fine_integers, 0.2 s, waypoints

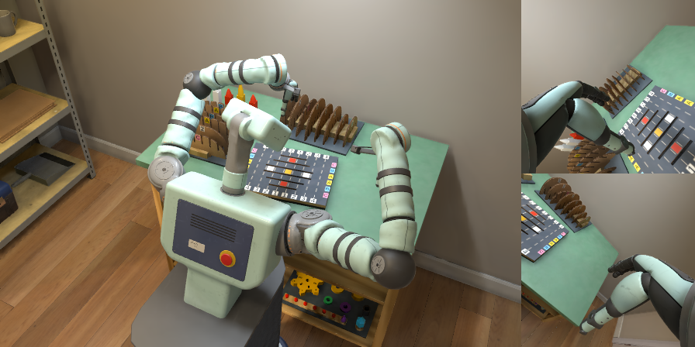R 336 -354 322, 0 0 -100, 100 0 0, 81, tips 13 -10 103, 18 89 104, 3 90 105. L 497 -4 333, 1 0 -100, -100 0 -1, 77, tips 13 6 104, 18 -83 105, 4 -84 105. Base. Camera -682 -498 1190, 66 34 -67, 45 -89 0
33580,-35430,32202,-22185,-22188,-8,8060,1260,-1032,10330,1784,8896,10429,338,8961,10529,49694,-394,33284,-22181,22179,-85,7675,1285,555,10439,1772,-8338,10547,351,-8422,10527,0,0,0

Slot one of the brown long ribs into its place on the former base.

33502,-35322,32264,-22195,-22194,1,8060,1258,-1031,10331,1785,8895,10429,337,8960,10529,49516,3760,31549,-22171,21977,-267,5619,1286,-645,10439,1772,-7138,10547,351,-7222,10527,-3,9,-2
